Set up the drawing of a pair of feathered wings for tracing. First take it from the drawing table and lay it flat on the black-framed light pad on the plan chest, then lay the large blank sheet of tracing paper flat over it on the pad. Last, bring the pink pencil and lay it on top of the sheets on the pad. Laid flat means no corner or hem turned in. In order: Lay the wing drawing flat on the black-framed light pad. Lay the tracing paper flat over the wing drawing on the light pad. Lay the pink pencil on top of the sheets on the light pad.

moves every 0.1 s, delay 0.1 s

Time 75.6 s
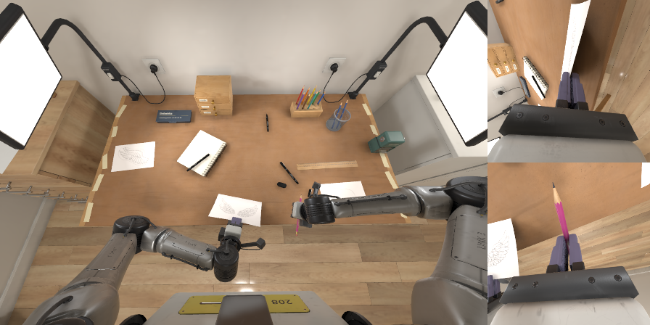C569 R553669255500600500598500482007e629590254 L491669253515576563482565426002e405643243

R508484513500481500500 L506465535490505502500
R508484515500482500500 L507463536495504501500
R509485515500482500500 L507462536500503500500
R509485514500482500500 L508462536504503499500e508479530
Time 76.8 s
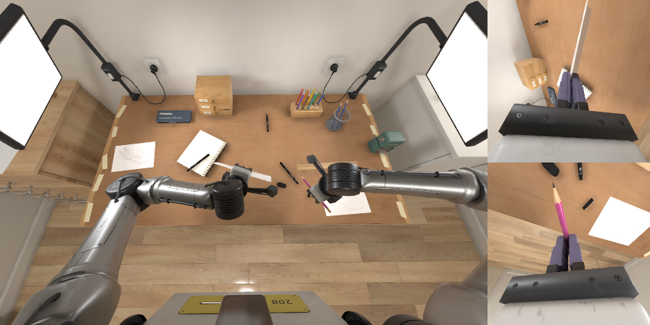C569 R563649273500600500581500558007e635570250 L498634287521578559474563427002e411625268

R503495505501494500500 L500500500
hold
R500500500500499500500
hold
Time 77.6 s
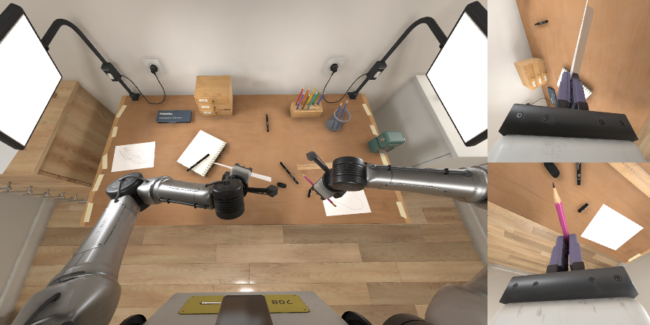C569 R564647275500600500576500565007e635569249 L498634287521578559474563427002e411625268

B500515500
R498500500 B500520500
B500525500
B500529499
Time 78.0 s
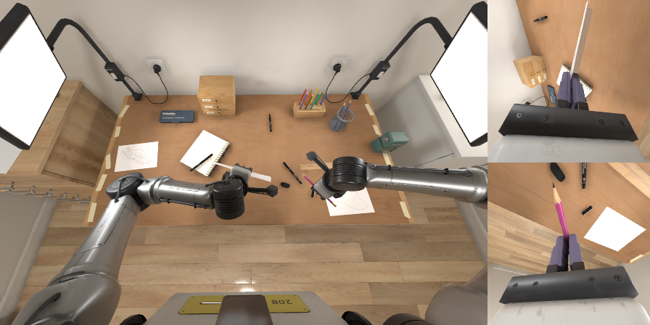C569 R564647275500600500576500565007e634569249 L498634287521578559474563427002e410625268

B500534499
B500538500
B500543500
B500547500
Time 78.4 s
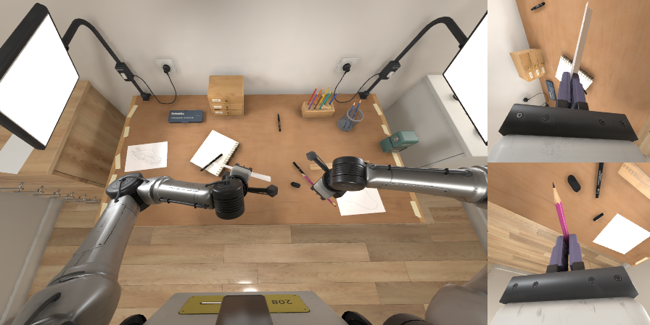C569 R564647275500600500576500565007e633569249 L498634287521578559474563427002e409625268

B500551499
B500554499
B500558499
B500561500
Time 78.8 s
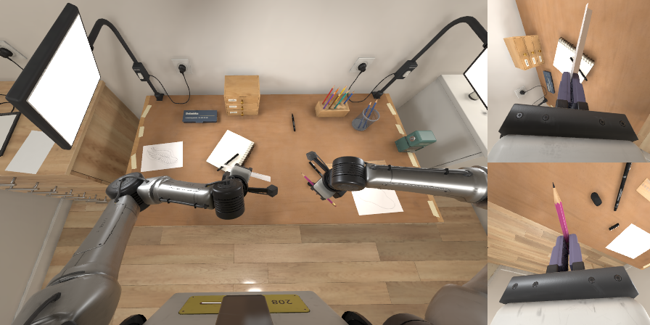C569 R564647275500600500576500565007e632569249 L498634287521578559474563427002e408625268

B500564500
B500566499
B500569499
B500571499
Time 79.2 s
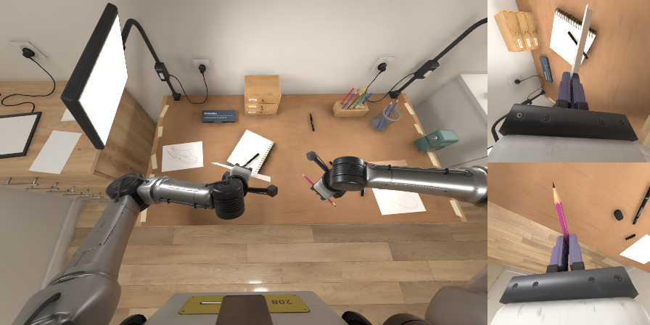C569 R564647275500600500576500565007e632569249 L498634287521578559474563427002e408625268

B500573499
B500575499
B500576499
B499576499
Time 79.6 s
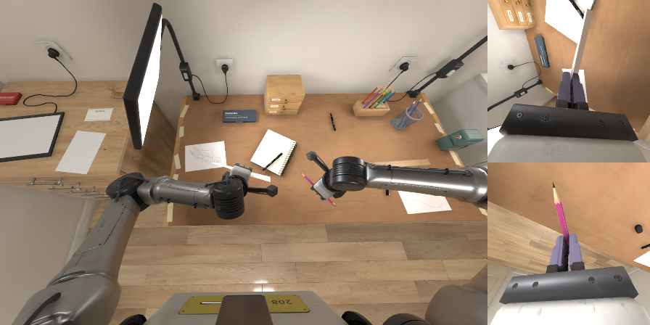C569 R564647275500600500576500565007e631569249 L498634287521578559474563427002e407625268

B499576499
B500577500
B500577500
B499577499
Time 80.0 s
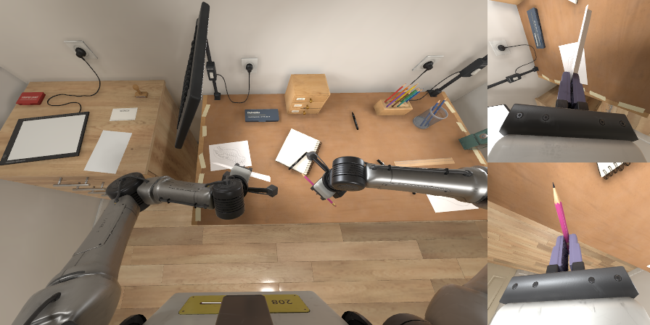C569 R564647275500600500576500565007e631569249 L498634287521578559474563427002e407625268

B499576499
B500575499
B500573499
B499571499
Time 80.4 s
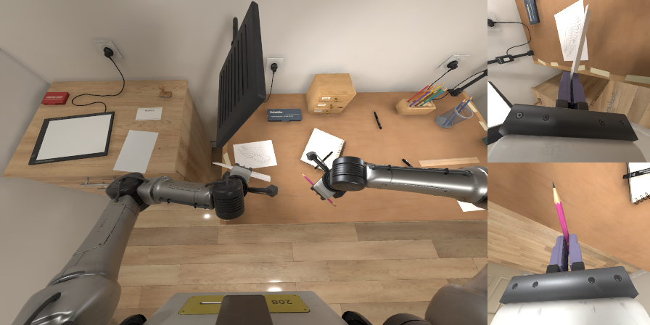C569 R564647275500600500576500565007e632569249 L498634287521578559474563427002e408625268

B499569499
B500566500
B500564500
B499561499
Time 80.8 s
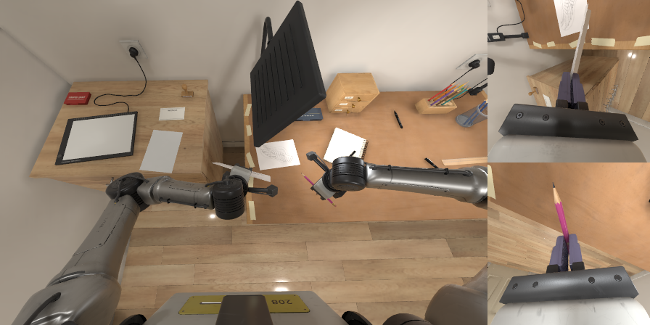C569 R564647275500600500576500565007e632569249 L498634287521578559474563427002e408625268

B499558499
B499554499
B499550500
B500547500
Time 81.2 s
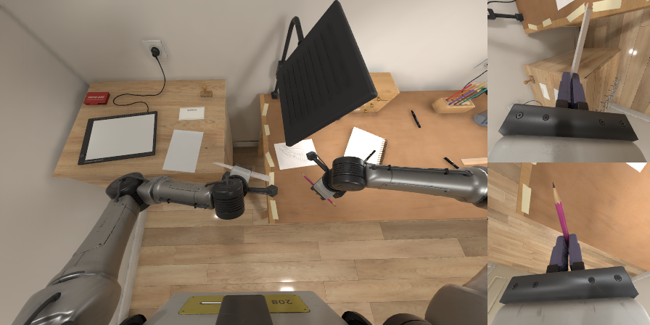C569 R564647275500600500576500565007e633569249 L498634287521578559474563427002e409625268

B500543500
B499538499
B499533499
B500529500
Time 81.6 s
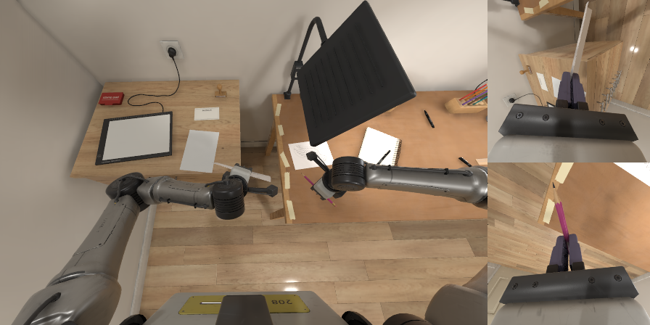C569 R564647275500600500576500565007e634569249 L498634287521578559474563427002e410625268

B500524500
B500519500
B500514500
B500509500
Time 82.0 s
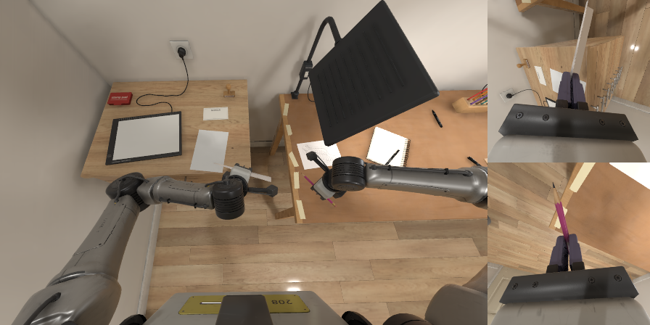C569 R564647275500600500576500565007e635569249 L498634287521578559474563427002e411625268

B500504500
hold
hold
L492500504500499500500
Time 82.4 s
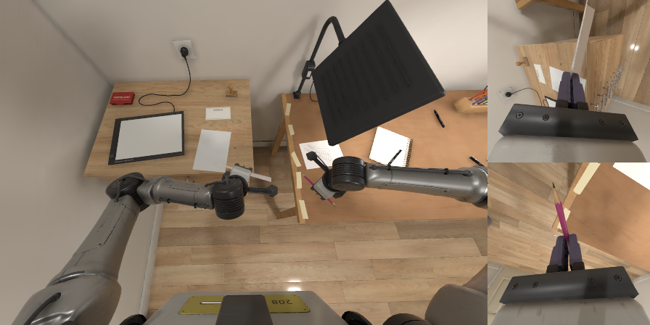C569 R564647275500600500576500565007e635569249 L498634287521578559474563427002e411625268

L481500510500498500500
L469500516501497500500
L462500520501495500500
L456500524501494500500
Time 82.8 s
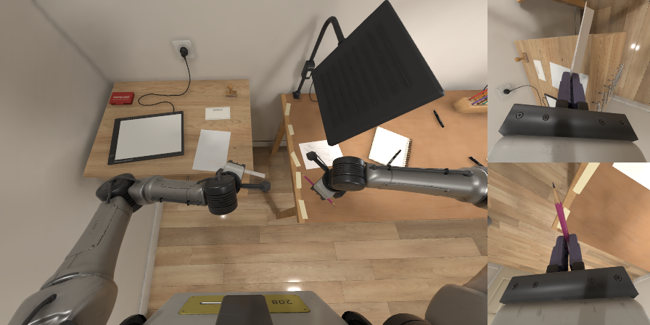C569 R564647275500600500576500565007e635569249 L489634292519577561476564427002e400622265

L453499525501494500500
L452499526502494500500
L452500526502494500500
L452500526501494500500
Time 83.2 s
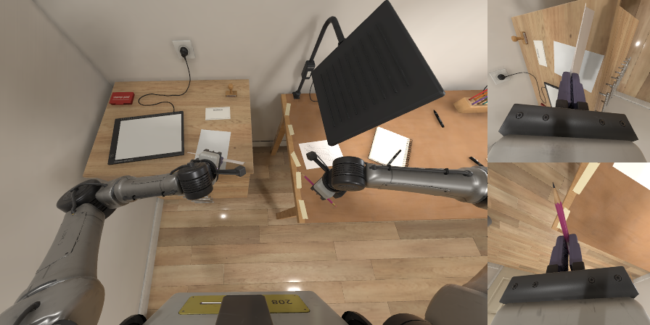C569 R564647275500600500576500565007e636569249 L469634302514576564483565426002e382615257

L452499525501494500500
L452499525501494500500
L452500525502494500500
L451500526502494500500
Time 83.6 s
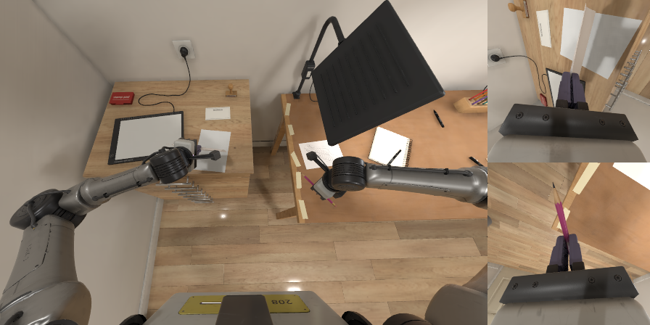C569 R564647275500600500576500565007e635569249 L449633313509575566490566426002e370607249

L451500526501494500500
L452500526501494500500
L452499525502494500500
L452499525502493500500
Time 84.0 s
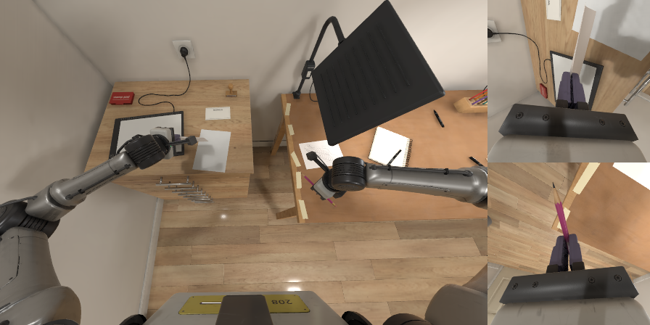C569 R564647275500600500576500565007e635569249 L429633325503573568496568427002e362601242

L452500525501493500500e490486492
L452500526501494500500
L452499526501494500500
L452499525501494500500
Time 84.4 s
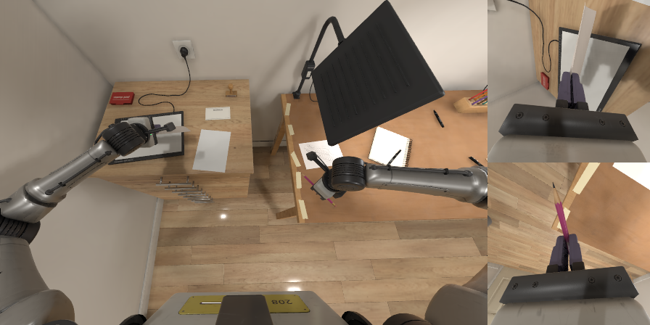C569 R564647275500600500576500565007e635570249 L408634336497572569503569428002e359596240

L453500524502494500500
L457504522502494500500
L465508518501495500500
L479518510
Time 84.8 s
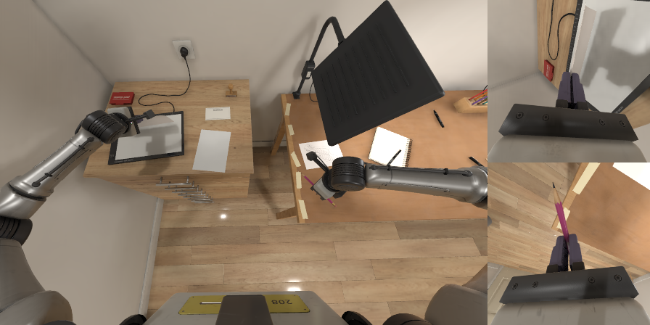C569 R564647275500600500576500565007e635570249 L389635346491571570509570430002e358595240

L493527500
L501532486
L505531476501500500500
L504530472502500500500
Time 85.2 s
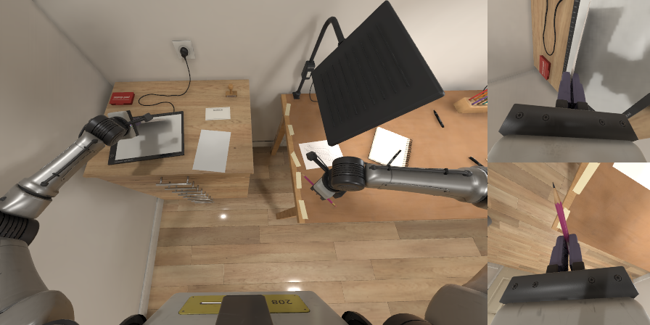C569 R564647275500600500576500565007e635570249 L386645344490571570510571430002e358599237

L504532474502500500500
L504532479503500500500
L503531484504500500500
L502525489503500500500
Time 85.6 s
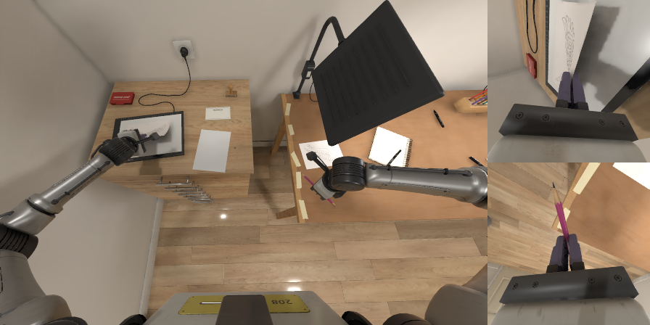C569 R564647275500600500576500565007e635569249 L387659334490568573510574433002e357604230

L501520493502500501512
L500511497
L500504499
L500500500
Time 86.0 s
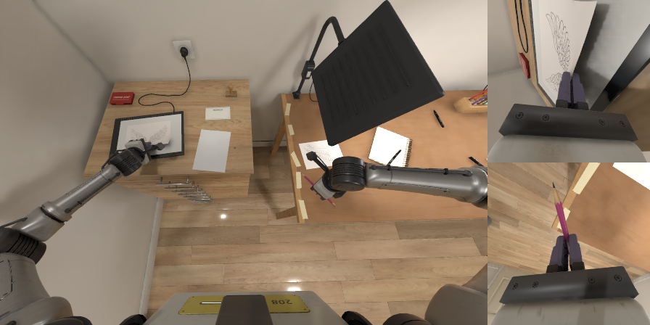C569 R564647275500600500576500565007e635569249 L388666331489566575509575435002e358607228

hold
hold
hold
hold
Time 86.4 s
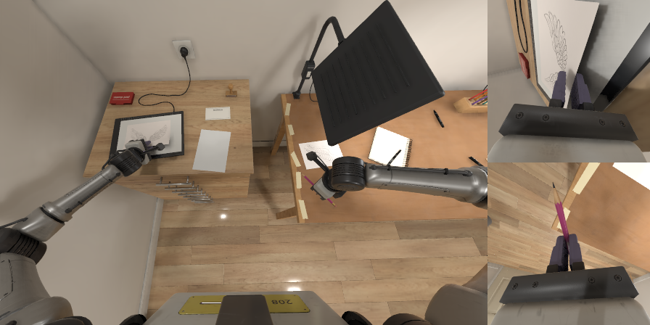C569 R564647275500600500576500565007e635569249 L388666331489566575509575435014e358607228

L501499490
L503497480
L504493471
L505486469
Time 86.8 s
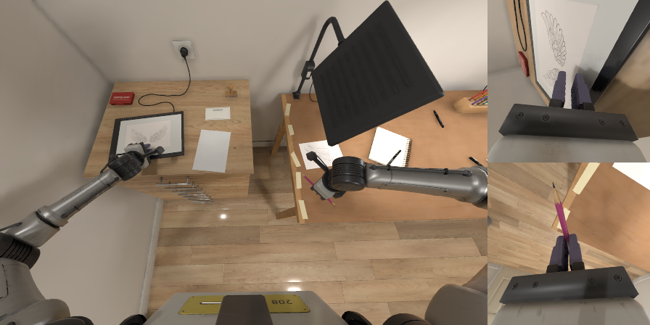C569 R564647275500600500576500565007e635569249 L389664324489566575509575435014e356604224

L511475471500499500500
L519469475500497499500
L534476488500495499500e502502506
L548489500499492499500e516525523
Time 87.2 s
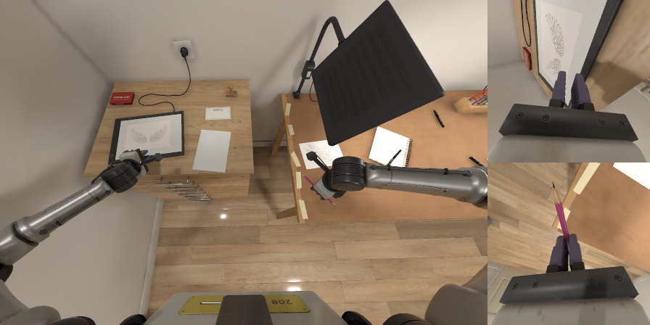C569 R564647275500600500576500565007e636569250 L397654314487566574512575435014e353599220

L556497509498491499500
L557499510498491499500
L555499509498491500500
L555499508498490500500
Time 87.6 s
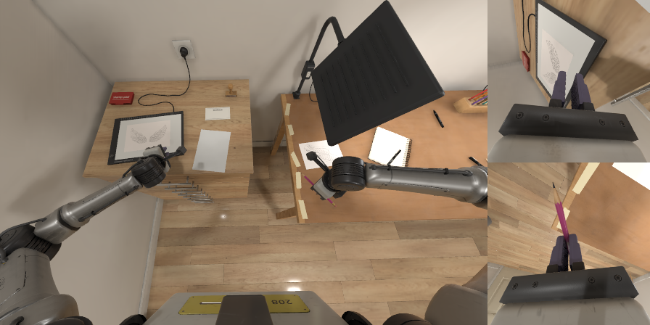C569 R564647275500600500576500565007e635569249 L420653317478568570521573435014e366616234

L555499509499490500500
L555500509499491499500
L554501508498491499500e553523534
L552503508498491499500e553518531
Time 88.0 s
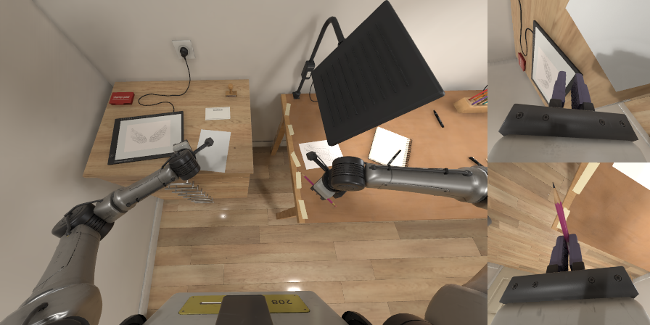C569 R564647275500600500576500565007e635569249 L443653320469570564531571437014e388629249

L540516506499493500500
L524530503
L510534500500499500500
L502526500
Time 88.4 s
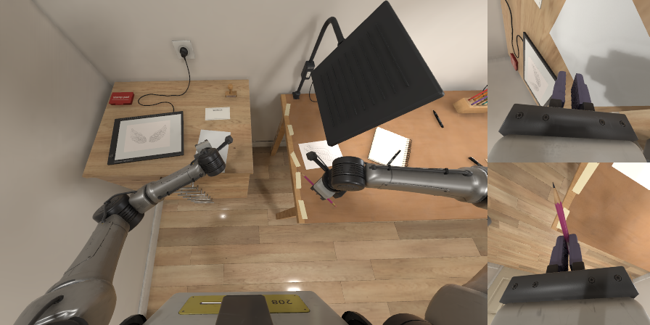C569 R564647275500600500576500565007e635569249 L455662322465570562535571439014e401635252

L500513500
hold
hold
hold
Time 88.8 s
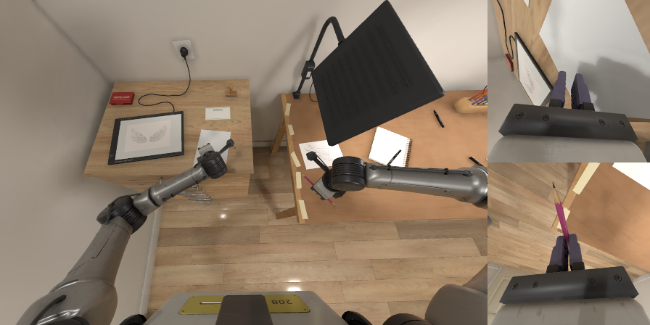C569 R564647275500600500576500565007e635569249 L455666322465570562535571439014e402636251

L499501501
L500502501
L500504500
L500505499
L500506500
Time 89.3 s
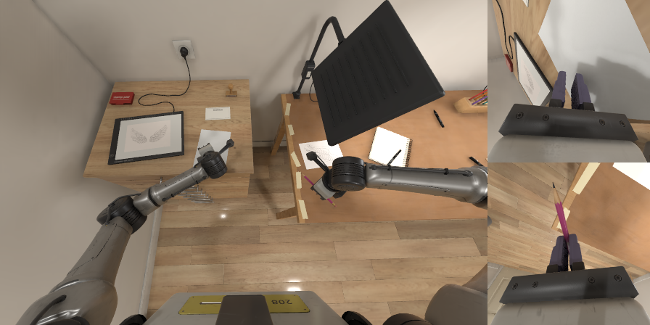C569 R564647275500600500576500565007e635569249 L455667322465570562535571439014e402636251

L500505500
L500505500
L500505500
L500505500
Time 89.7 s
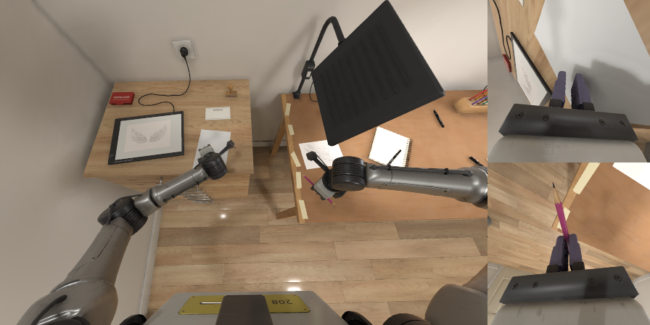C569 R564647275500600500576500565007e635569249 L455669322465570562535571439014e402637250

L500505500
L500500500
hold
hold
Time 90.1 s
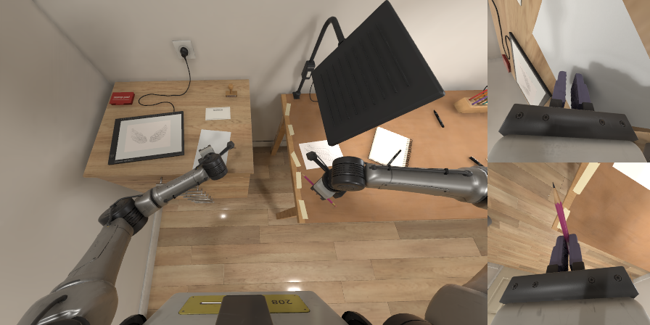C569 R564647275500600500576500565007e635570249 L455670322465570562535571439014e402637250

hold
hold
hold
L500501498500508500500
L501501497500516500500
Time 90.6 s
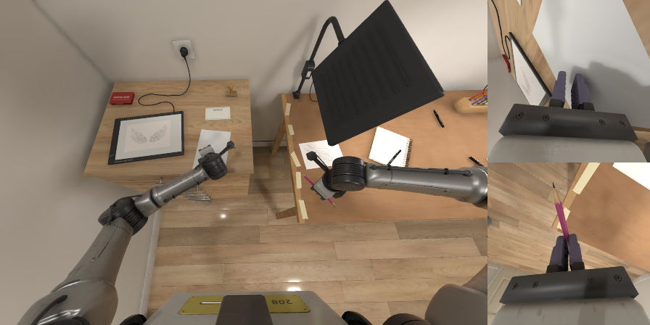C569 R564647275500600500576500565007e635569249 L455670322468570563533571438013e401637250

L501501494500519500500
L501501493500520500500
L502501492500520500500
L502501491499520500500
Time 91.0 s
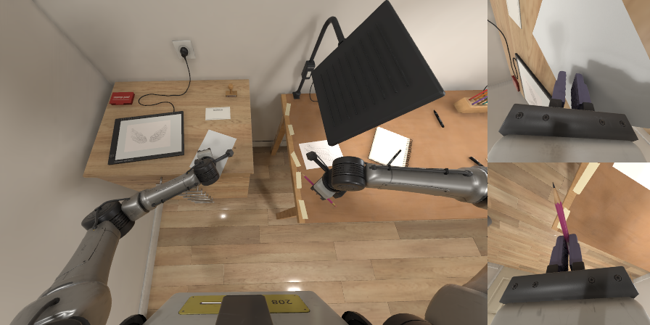C569 R564647275500600500576500565007e635569249 L456670319487570570514571431013e391633247

L503501490499520500500
L502501489500520500500
L502501488500520499500
L502501488500520499500
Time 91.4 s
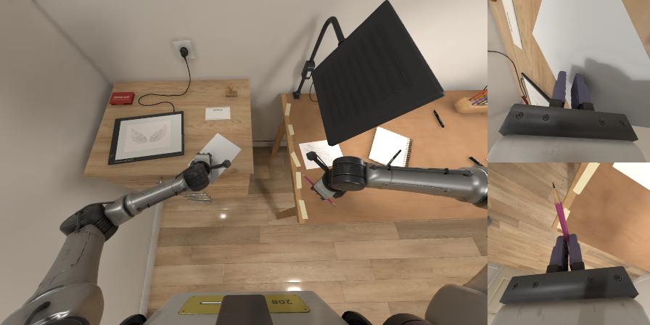C569 R564647275500600500576500565007e635569249 L457670315507570571493571430013e382628244

L502501489500520500500
L503501490499520500500
L503501491499520500500
L502501493500520500500
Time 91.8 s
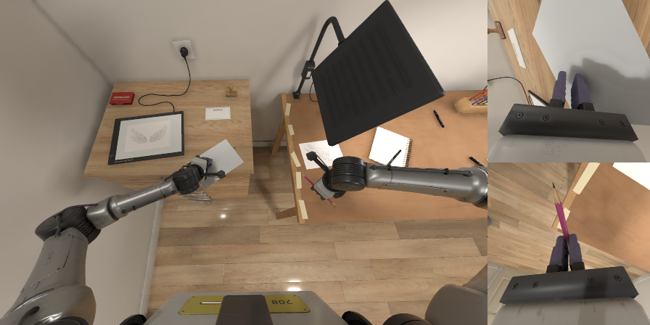C569 R564647275500600500576500565007e635569249 L458670311527571565473571435013e375621243

L501501493500520500500
L501501495500518500500
L501501497499511500500
hold
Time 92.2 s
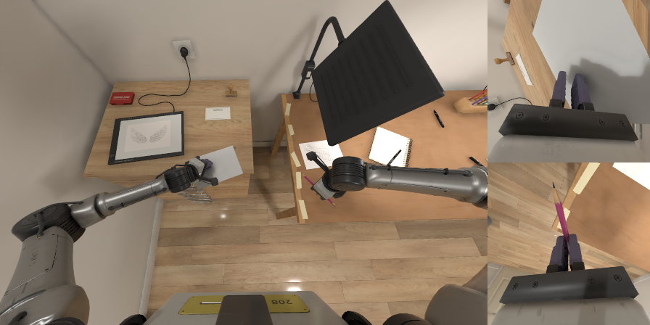C569 R564647275500600500576500565007e636569249 L458670309542570557459571443013e371615244

hold
L501499497501497499500
L502496494501494499506
L503492491502490499500
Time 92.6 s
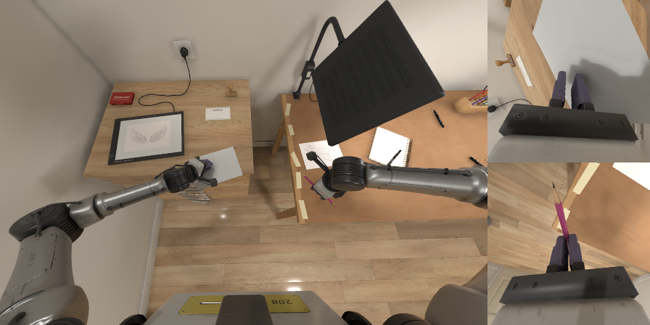C569 R564647275500600500576500565007e635569249 L459669308540570559461571442014e371616243

L503489490503487499510
L504489488504485498500e506515490
L506491487504484498506
L508494486505483499500
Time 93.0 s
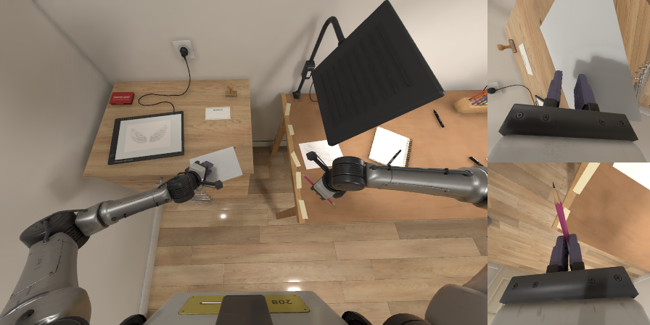C569 R564647275500600500576500565007e635569249 L460665303529566569475575439027e373622238

L510497486505483500503
L511498485505483500500
L511498485505483500503
L511499485505483500500
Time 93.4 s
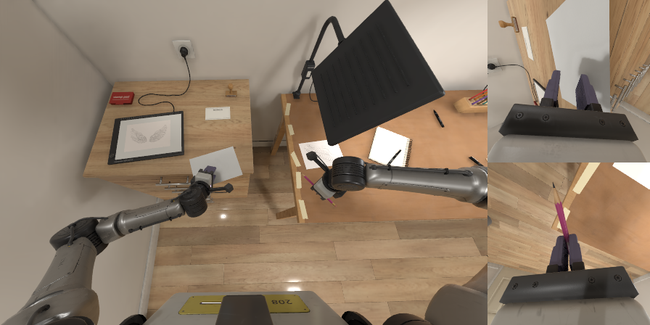C569 R564647275500600500576500565007e635569249 L464664296510561579491580440033e382634234

L512499485505483500503
L512499485505483500500
L511499485505483500504
L510501485505483500500
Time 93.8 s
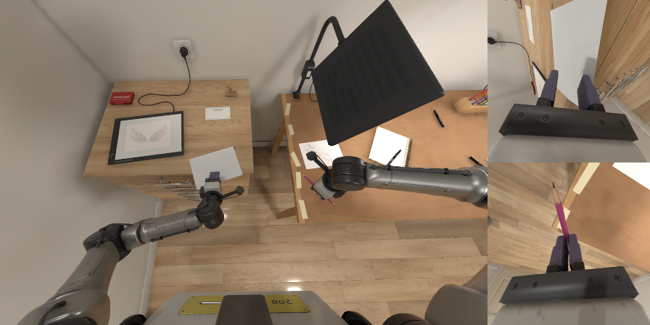C569 R564647275500600500576500565007e635569249 L469663290490555583505584446040e395644230

L509504487505484500500
L507513489504488500500
L505522493502493500500e514508493
L502524496e506504496
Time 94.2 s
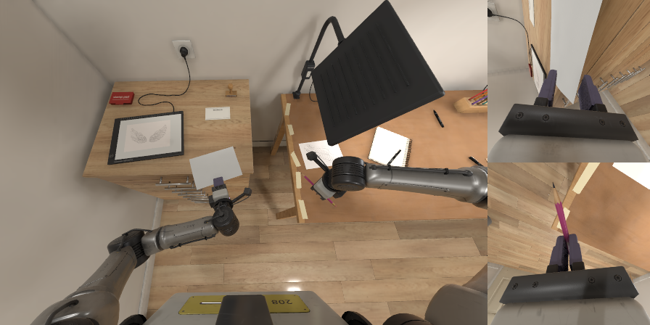C569 R564647275500600500576500565007e635569249 L472668285475550583515586452040e405650226

L501520500500499500500e502502497
L500512501
hold
hold
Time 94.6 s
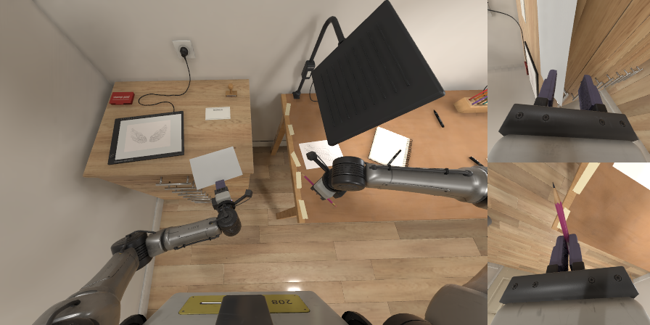C569 R564647275500600500576500565007e635569249 L473674285474550583515587452040e406651225

hold
L498499506
L496499513
L494499517
L494498517
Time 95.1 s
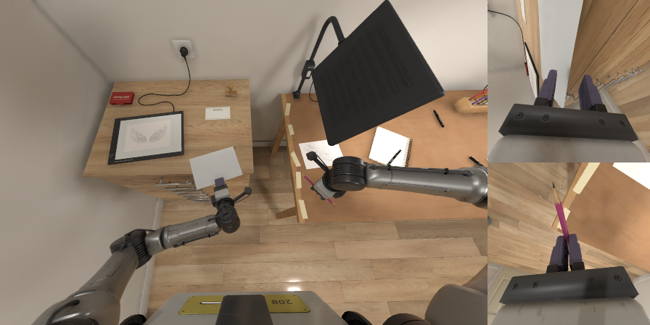C569 R564647275500600500576500565007e635569249 L471673290475550583515587452040e405650227

L496495513
L497491509
hold
L499497502
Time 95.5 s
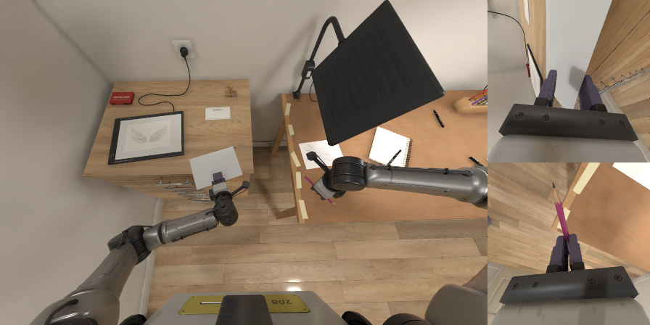C569 R564647275500600500576500565007e635569249 L470671294475550583515586452040e404649229

hold
L501499500500500500460
hold
L500500500
hold
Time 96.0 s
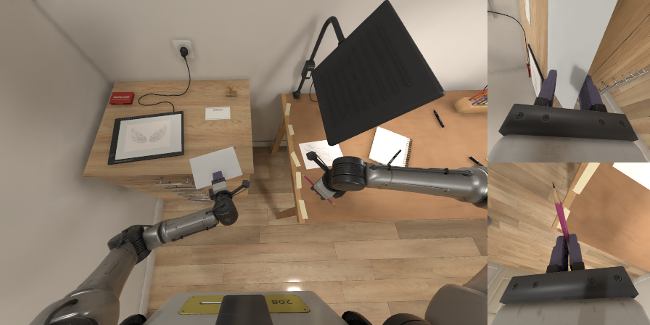C569 R564647275500600500576500565007e635569249 L470671294475550583515586452037e404649229

hold
hold
hold
hold
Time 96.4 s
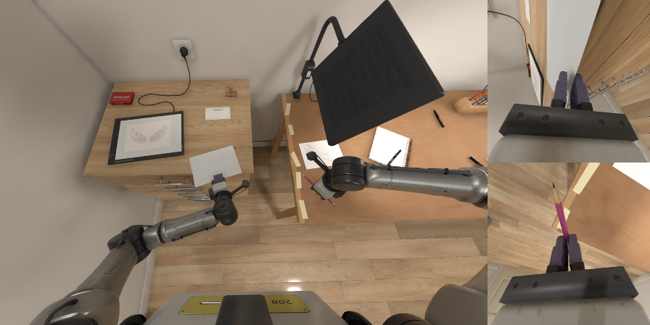C569 R564647275500600500576500565007e635569249 L470671294475550583515586452002e404649229

hold
hold
L500496500498500500500
L500489501495500499500
